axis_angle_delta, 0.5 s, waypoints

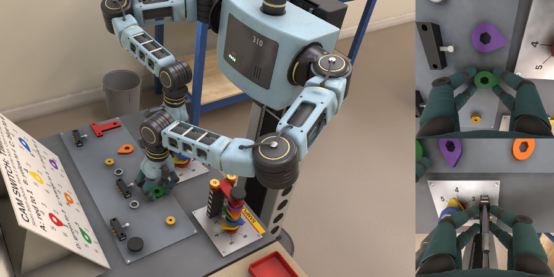R 310 -66 68, 0 -1 -100, -9 -100 1, 14, tips 19 -15 131, 19 15 131, -19 14 131, -19 -16 131. L 436 50 20, 0 0 -100, -100 5 0, 26, tips 18 21 131, 19 -22 131, -19 -22 131, -19 22 131. Camera 853 699 887, -50 -56 -65, -79 60 9

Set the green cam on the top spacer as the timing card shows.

right position: 0.8 -0.4 5.9; gripper: 2.8; thumb: 0.0 -0.7 0.0; index: 0.0 0.8 0.0; middle: 0.0 0.9 0.0; ring: 0.0 -0.7 0.0
left position: 0.0 0.0 -0.1; rotation: -0.97 0.24 0.04 0.1; gripper: 0.4; thumb: 0.0 -0.4 -0.1; index: 0.0 0.9 -0.2; middle: 0.0 0.8 -0.2; ring: 0.0 -0.9 -0.2
